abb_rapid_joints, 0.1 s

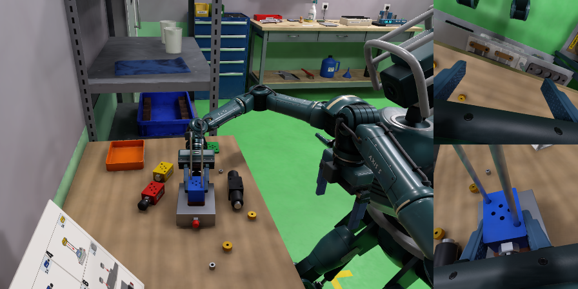R joints 91 61 -99 88 -32 50 -73, 538 -201 75, 22 83 -51, 96 -26 -2, 46. L joints 105 32 -68 124 118 -106 98, 291 94 187, 0 0 -100, 0 100 0, 110. Torso joints 251. Base. Camera 735 556 646, -28 -83 -48, -95 30 3
T_ROB_R: MoveAbsJ [90.7,60.9,-99.2,87.9,-32.3,50.0,-73.4], vmax, fine, tool0;
T_ROB_R: g_MoveTo 46.0;
T_ROB_L: MoveAbsJ [104.5,32.3,-68.3,123.8,117.6,-106.4,97.9], vmax, fine, tool0;
T_ROB_L: g_MoveTo 110.0;
Set_torso [251.3];
Set_base [0.0,0.0,0.0];

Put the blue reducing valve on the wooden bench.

T_ROB_R: MoveAbsJ [95.2,61.3,-97.9,88.2,-33.2,53.0,-68.6], vmax, fine, tool0;
T_ROB_R: g_MoveTo 36.0;
T_ROB_L: MoveAbsJ [104.5,32.4,-68.3,123.9,117.6,-106.4,98.0], vmax, fine, tool0;
